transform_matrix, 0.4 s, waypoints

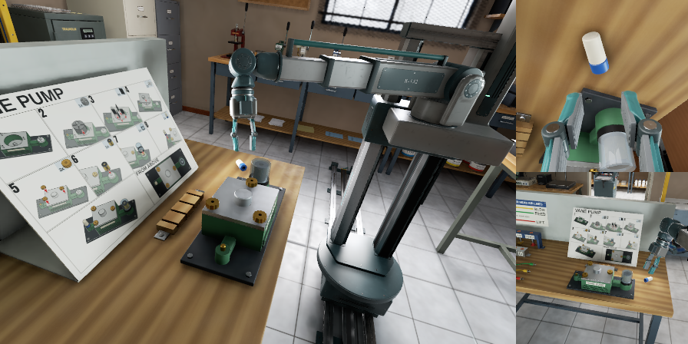R 409 -578 82, 27 21 -94, -49 87 6, 36. Base. Camera 1087 -390 411, -85 -17 -51, -26 96 12
matrix: -0.830 -0.490 0.266 0.409 -0.445 0.870 0.213 -0.578 -0.336 0.058 -0.940 0.082; gripper: 0.036
base: 0.000 0.000 0.000

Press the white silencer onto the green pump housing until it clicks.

matrix: -0.715 -0.615 0.334 0.397 -0.558 0.789 0.259 -0.586 -0.422 -0.001 -0.906 0.049
